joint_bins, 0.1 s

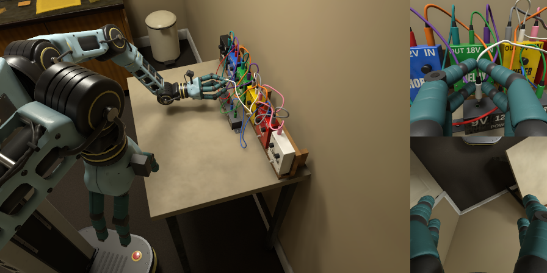R joints 123 21 -92 92 121 -98 -18, 411 -31 445, 0 0 -100, 0 100 0, 112, tips 19 -66 131, 19 66 131, -19 66 131, -19 -66 131. L joints 10 70 -73 61 -81 -67 -89, 433 638 102, 95 31 8, 31 -95 -3, 0, tips 18 6 132, 19 -10 132, -19 -10 131, -19 11 131. Torso joints 758. Base. Camera 601 -224 888, -17 60 -78, 97 23 -4

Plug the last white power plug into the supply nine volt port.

128 128 128 128 128 128 128 255 128 128 128 128 128 128 128 128 128 128 128 128 128 128 128 127 128 128 128 0 128 128 128 128 128 128 128 128 128 128 128 128 128 128 128 128
